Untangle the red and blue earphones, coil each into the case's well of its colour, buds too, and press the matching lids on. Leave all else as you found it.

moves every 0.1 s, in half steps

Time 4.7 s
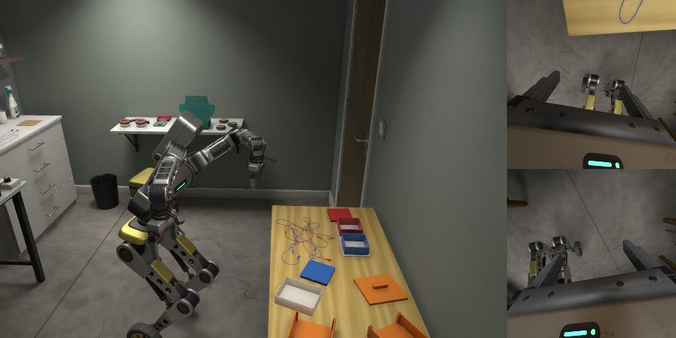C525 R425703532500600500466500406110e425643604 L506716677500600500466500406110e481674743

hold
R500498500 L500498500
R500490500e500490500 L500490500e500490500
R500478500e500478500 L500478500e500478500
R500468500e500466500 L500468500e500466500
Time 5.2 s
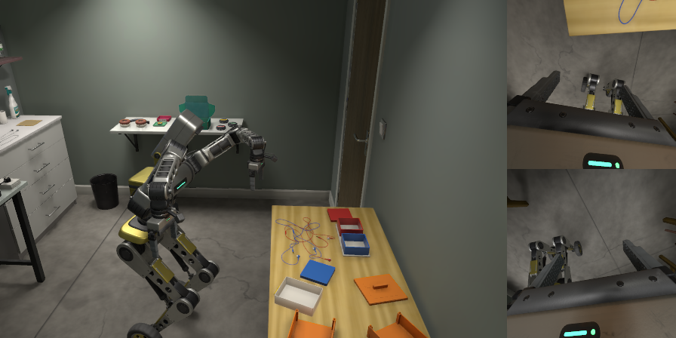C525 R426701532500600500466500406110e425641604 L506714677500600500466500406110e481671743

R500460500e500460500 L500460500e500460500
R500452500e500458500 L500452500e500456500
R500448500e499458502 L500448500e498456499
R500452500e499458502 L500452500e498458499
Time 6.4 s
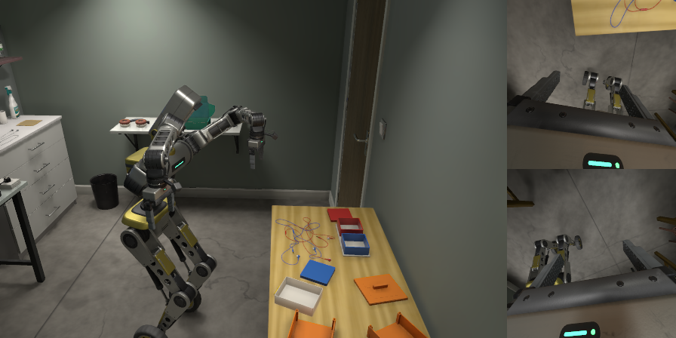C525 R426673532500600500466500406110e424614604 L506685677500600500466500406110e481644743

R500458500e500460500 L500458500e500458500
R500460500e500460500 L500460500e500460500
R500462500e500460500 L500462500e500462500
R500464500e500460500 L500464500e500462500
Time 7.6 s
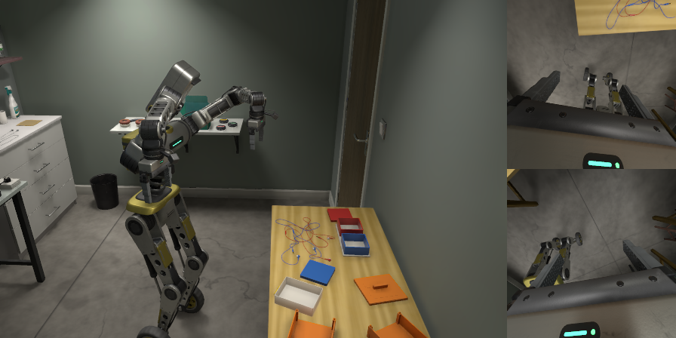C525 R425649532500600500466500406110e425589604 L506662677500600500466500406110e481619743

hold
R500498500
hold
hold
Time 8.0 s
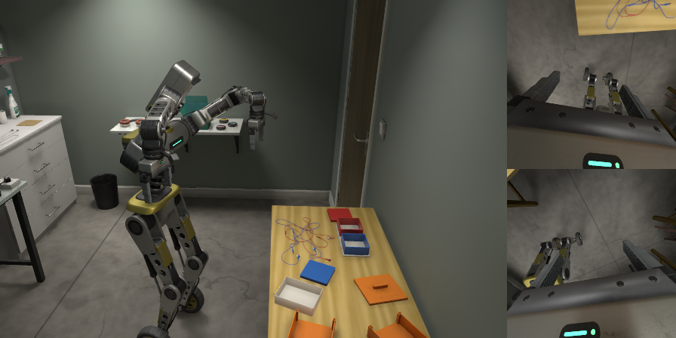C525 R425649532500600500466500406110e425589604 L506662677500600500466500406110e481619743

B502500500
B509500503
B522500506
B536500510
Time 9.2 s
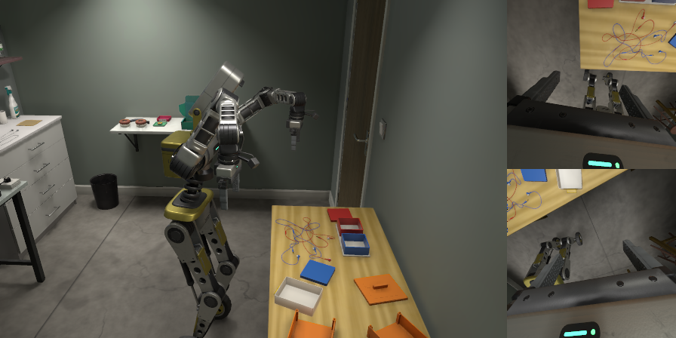C525 R487649522500600500476500403110e479589593 L553662674500600500476500403110e521619737

B517500505
hold
hold
B500500500
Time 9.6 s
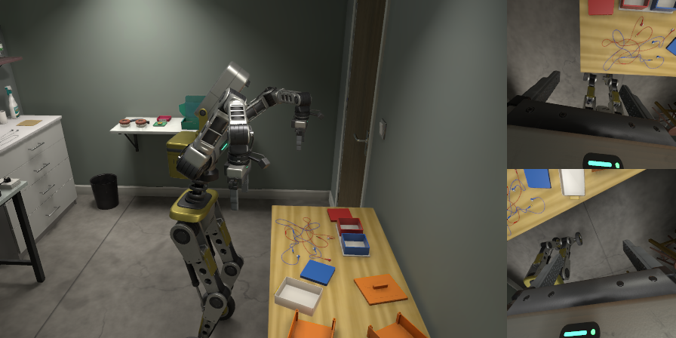C525 R492649521500600500477500403110e483589593 L557662674500600500477500403110e525619737

B503500501
B505500501
B505500501
B506500502
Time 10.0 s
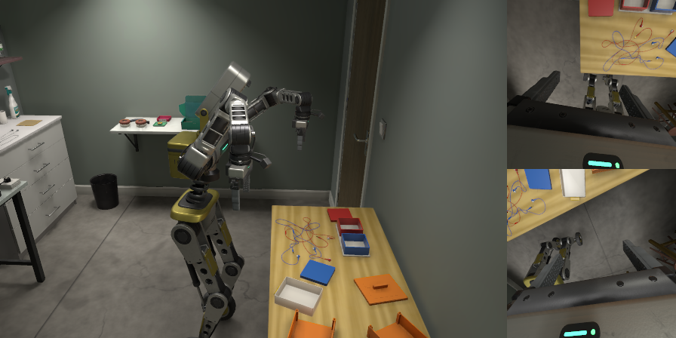C525 R494649521500600500477500403110e485589592 L558662674500600500477500403110e526619737

B506500502
B507500502
B508500502
B508500502
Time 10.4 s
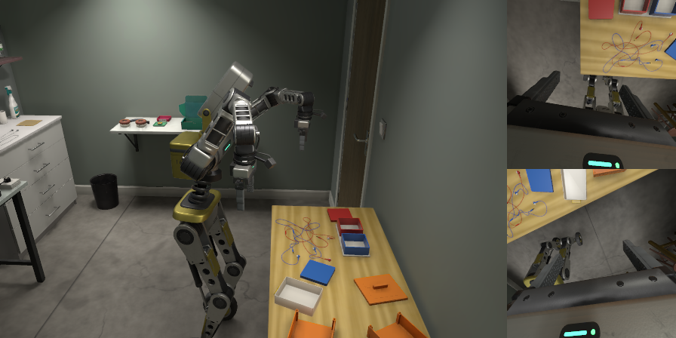C525 R497649520500600500477500403110e488589592 L561662674500600500478500403110e528619737

B509500502
B509500503
B510500503
B510500503
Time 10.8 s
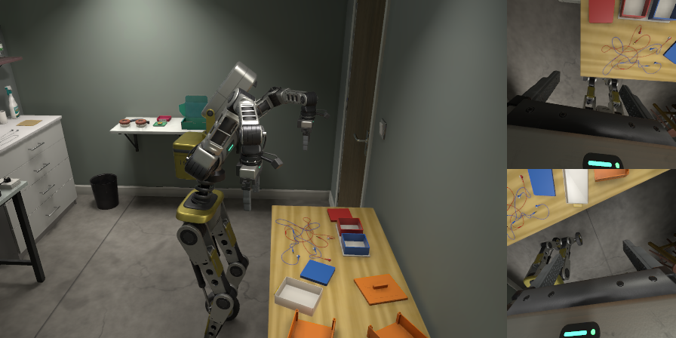C525 R502649520500600500478500402110e493589591 L564662674500600500478500402110e532619737

B511500503
B511500503
B511500503
B510500503
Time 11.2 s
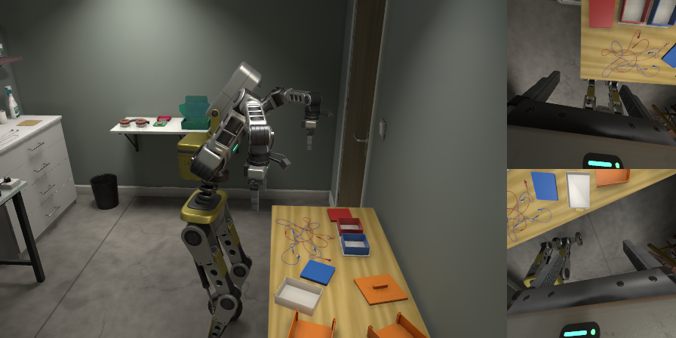C525 R508649519500600500479500402110e498589591 L569662674500600500479500402110e535619736

B510500503
B510500503
B511500503
B511500503
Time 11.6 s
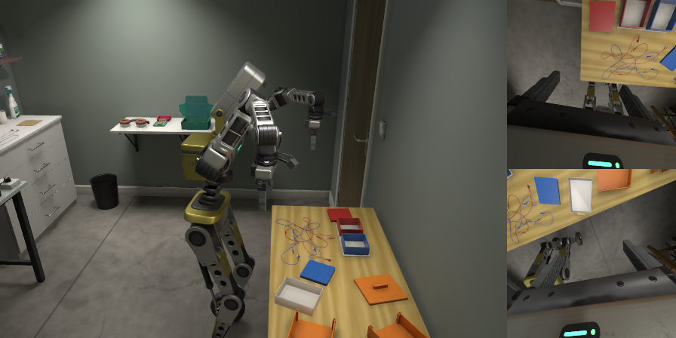C525 R513649519500600500480500402110e503589590 L573662674500600500480500402110e539619736

B510500503
B509500503
B508500502
B508500502
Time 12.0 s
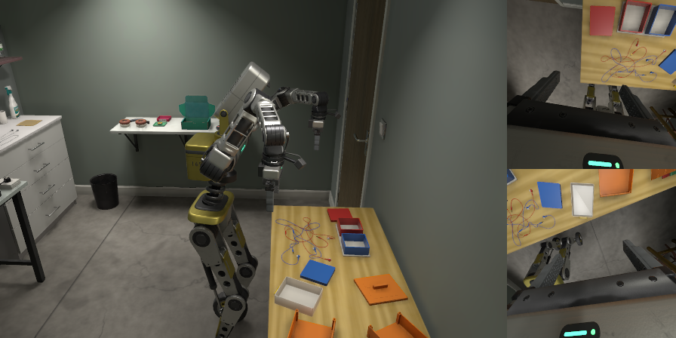C525 R518649519500600500481500402110e507589590 L576662674500600500481500402110e542619736

B508500502
B507500502
B506500502
B505500502
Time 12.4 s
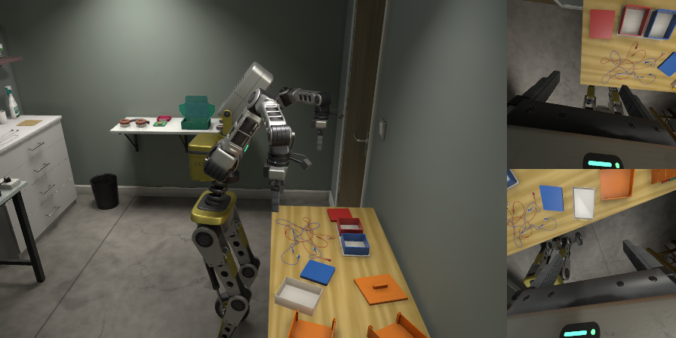C525 R522649518500600500481500402110e510589589 L580662674500600500482500402110e545619736

B504500501
B504500501
hold
B502500500
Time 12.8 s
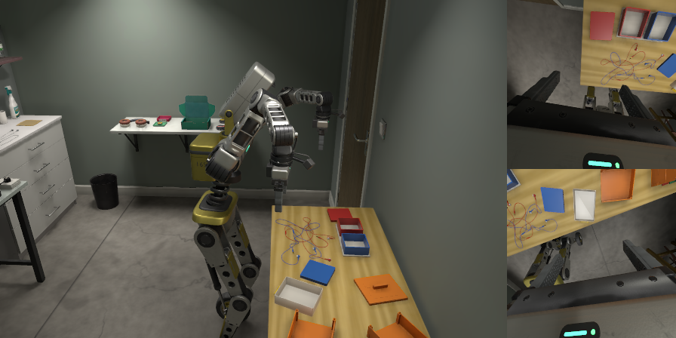C525 R524649518500600500482500402110e512589589 L581662674500600500482500402110e546619736

hold
hold
hold
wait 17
R497500498
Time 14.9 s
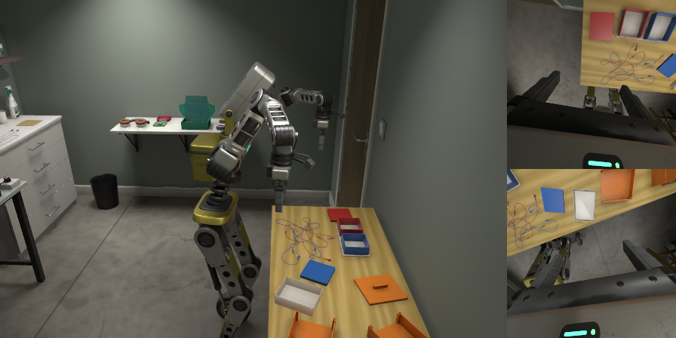C525 R525649518500600500482500402110e512589589 L581662674500600500482500402110e546619736

R494502494499500502500
R489502491498502503500
R486504489498502503500e515510495
R483504485499502506500e520514493
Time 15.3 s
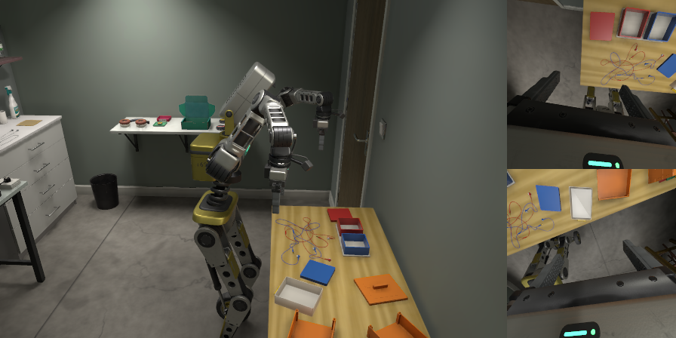C525 R522650516498600499481498402110e514590588 L581662674500600500482500402110e546619736

R480504483498502508500e518514492
R474504480496504507500e517514491
R468502479495504509500e520516489
R465502477496502511500e525518489
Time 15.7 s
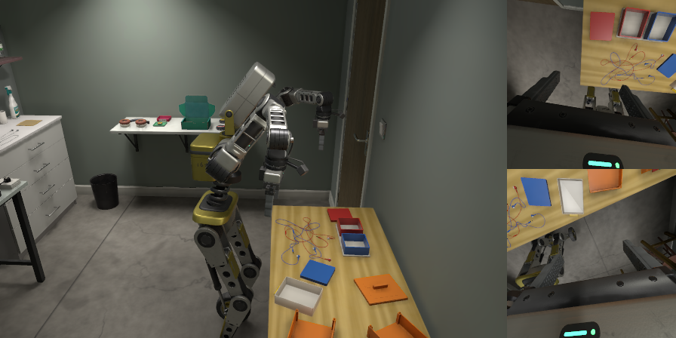C525 R517650512492600497479495402110e518593586 L581662674500600500482500402110e546619736

R463500476495502513500e526522487
R459498476494504515500e527526486
R456494476494504515500e529530487
R454490475493504517500e531532486
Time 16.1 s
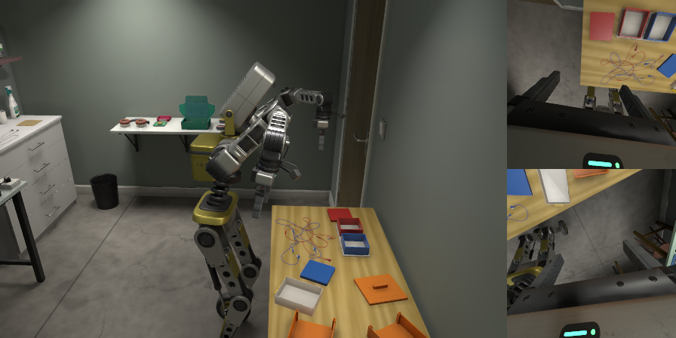C525 R507650507481598492477488403110e524598583 L581662674500600500482500402110e546620736

R450486475491502520500e532536484
R448480478490502522500e532538484
R448476481490502522500e532544484
R449470484489502523500e533548483
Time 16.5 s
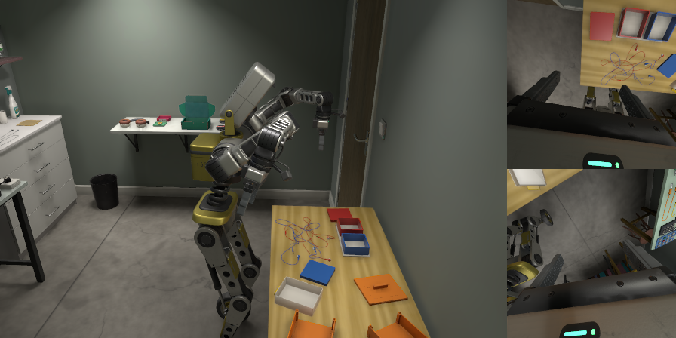C525 R495645502465593485478477405110e530607579 L581662674500600500482500402110e546619736

R452462488488502528500e533552483
R454454491487500530500e531554483
R458448496488500532500e529560482
R465442500487498534500e527564481
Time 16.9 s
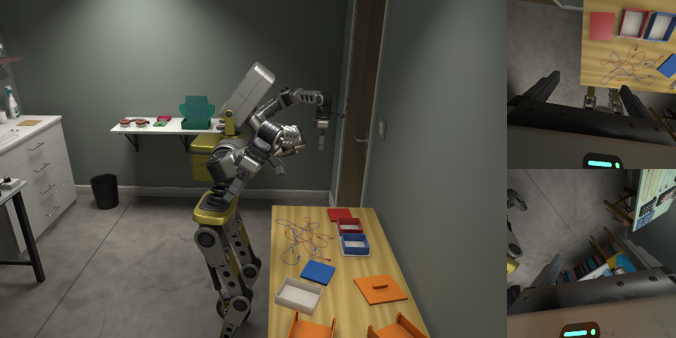C525 R487636501448583478484466408110e537618576 L581662674500600500482500402110e546619736

R475434506487498539500e526568483
R486430512486496540500e524572484
R496426519487496541500e519576483
R508424526488496544500e515580483
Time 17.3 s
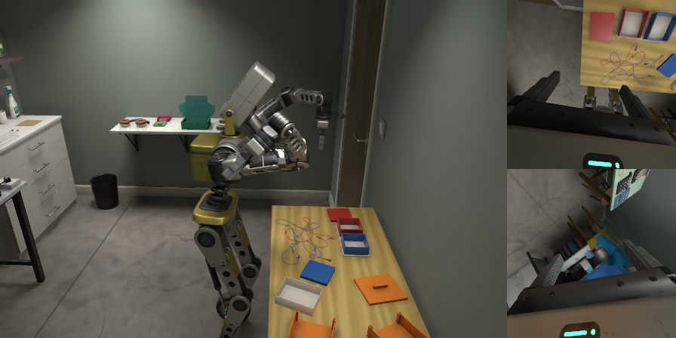C525 R483621503427561469498454411110e542634572 L581662674500600500482500402110e546619736

R525424533488494548500e511582486
R542426539488492551500e506586485
R559430546489492554500e501586487
R571438553489492554500e495588485
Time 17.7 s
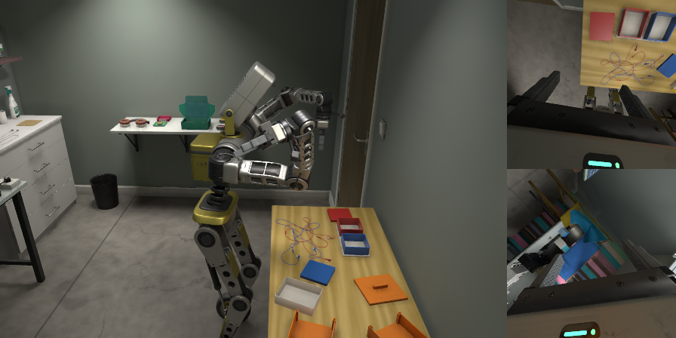C525 R494603513411523460525450417110e543652569 L581662674500600500482500402110e546619736

R587450561490492557500e488594486
R601464569491492559500e483590490
R613482576491494562500e476592493
R622502581490494564500e467596492
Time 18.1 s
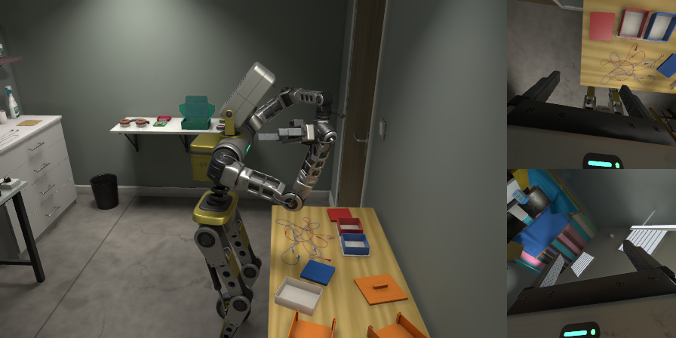C525 R517597529414479454550462422110e540672567 L581662674500600500482500402110e546619736

R629522588491492567500e460594493
R631544593493492568500e455590494
R627570600492494569500e446588496
R622594604489496570500e439584497
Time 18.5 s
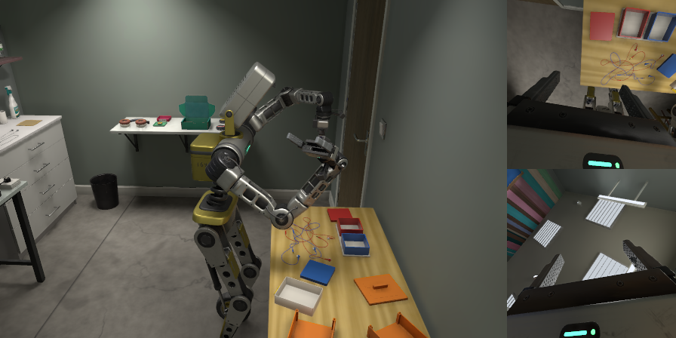C525 R545609549439437452568489427110e530692566 L581662674500600500482500402110e546619736

R609610606482502573500e428580488
R590590592461528577500
R574552560436554574500e418532419
R575536530420568569500e419506401
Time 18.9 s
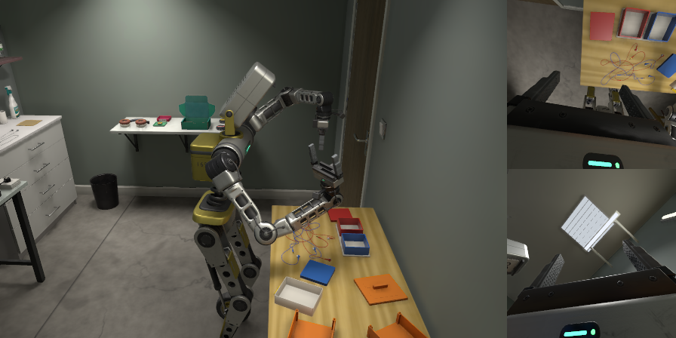C525 R563624566473405482554500416110e514705558 L582662674500600500482500402110e546619736

R589552511422568570500e419494406
R600574496442552575500
R599592486469530579500
R590608488488518583500e429500458
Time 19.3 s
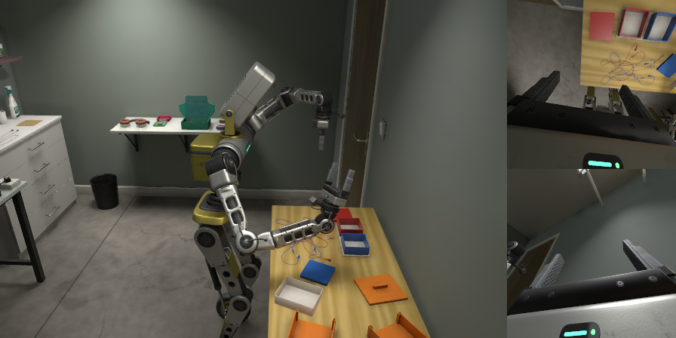C525 R585643565537411526526483405110e497705542 L581662674500600500482500402110e546619736

R577626495492512584500e434496463
R562642504491506583500e439492469
R553640524489500577500e458486473
R552606561488490567500e498480480
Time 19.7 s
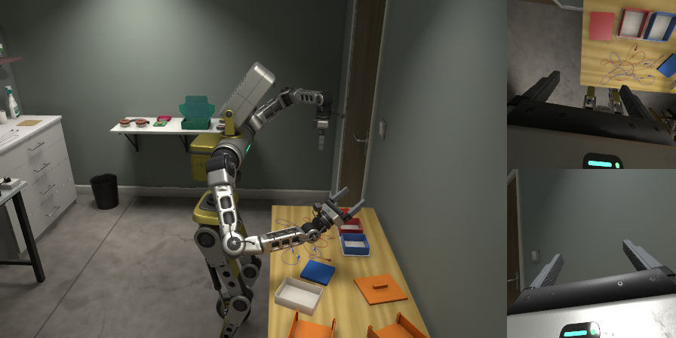C525 R599672569581449529530493405110e485703535 L581662674500600500482500402110e546619736

R553562599485480556500e538474487
R547538618483474548500e560470493
R534536620479472543500e564464494
R517540612474472540500
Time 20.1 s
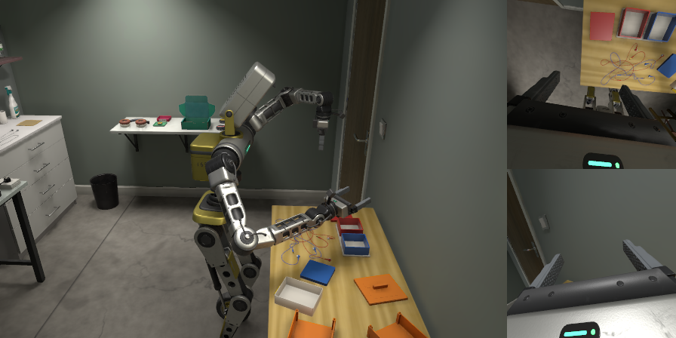C525 R607681590586480547547495412110e495697533 L581662674500600500482500402110e546619736

R502544603469472540500e557456494
R488548591468474539500e551456495
R477552579464474537500e550450494
R468556562463476536500e545448494
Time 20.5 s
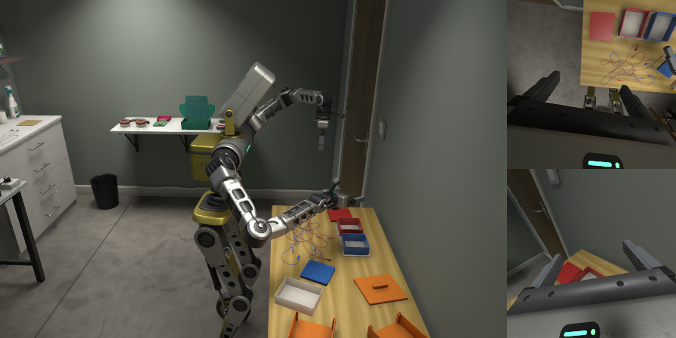C525 R604694612573522564567491427110e506688532 L581662674500600500482500402110e546619736

R461558547461478535500e540448496
R455558529459480534500e536448498
R451554515458480531500e532450498
R448552502459482529500e525450496
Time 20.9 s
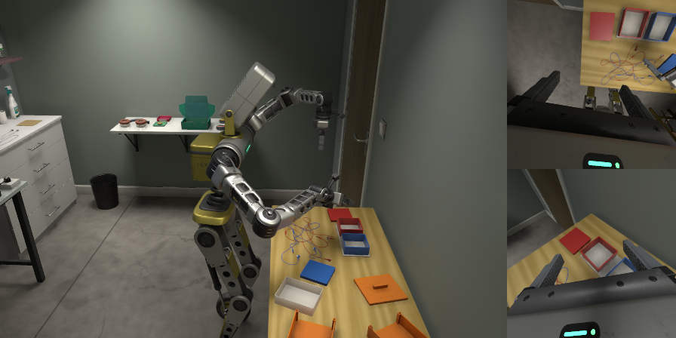C525 R594706617554557562580489441110e514677532 L581662674500600500482500402110e546619736

R449548488460484528500e523452500
R450544478460486528500e522452502
R450538471461488526500e520456502
R452532463462490524500e513458498
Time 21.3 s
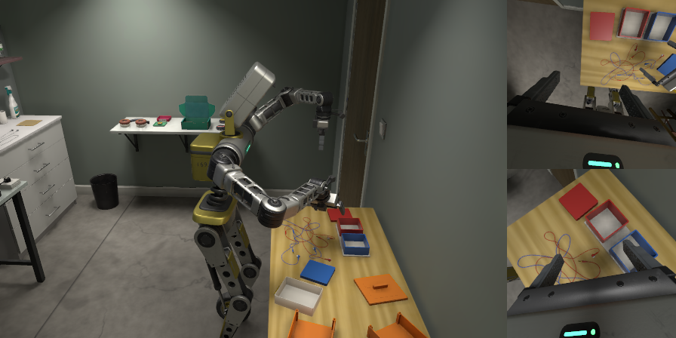C525 R583715612535582546587490452110e518667531 L581662674500600500482500402110e546619736

R454524456465490524500e512458500
R456520456468492523500e511462502
R459514455470492519500e505464499
R462510454471494518500e506466501
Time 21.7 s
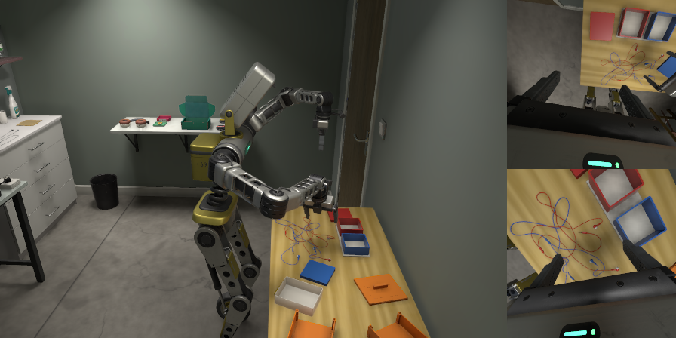C525 R575719604520594529591493459110e520658531 L581662674500600500482500402110e546619736

R466506455474496517500e504466500
R471504459476496516500e503472499
R473500463480496514500e503476502
R475498467481498512500e503480499
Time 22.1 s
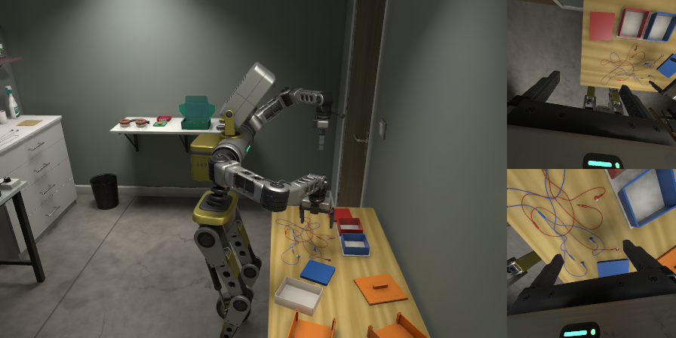C525 R567719594507599510593497463110e521652531 L581662674500600500482500402110e546619736

R479496469485498510500e501484503
R483498474488498509500e502484504
R489498480489500507500
R492498486492500505500
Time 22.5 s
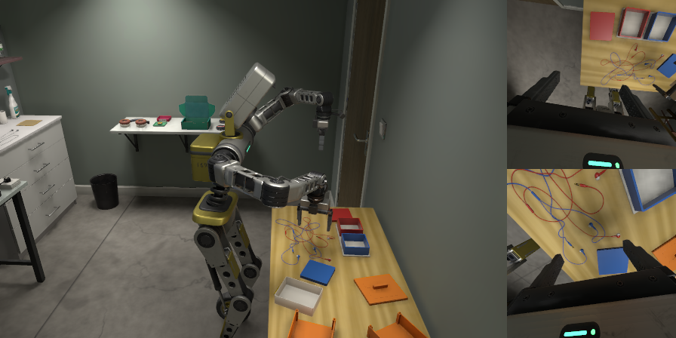C525 R564719589501600502593500463110e521649532 L581662674500600500482500402110e546620736

R493498491496500502500
hold
hold
R500500500500500500460 L500502500500500500460
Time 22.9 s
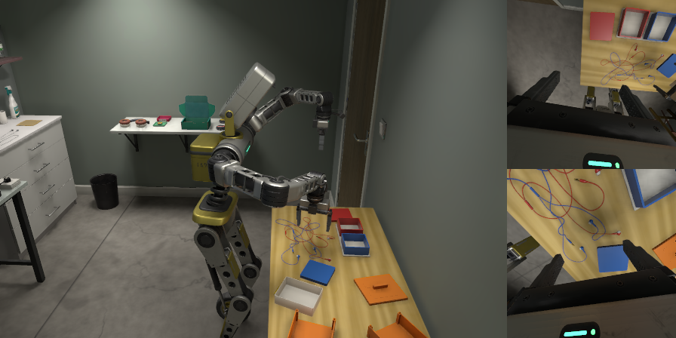C525 R563719588500600500593500463109e520649531 L581662674500600500482500402108e546620736

R502502501500498500460 L501508498500502500460
R502506501500494500460 L500516496500506500460
R502512504500490500460 L500532493498510499460
R501516505500486500500 L499548490498516499460
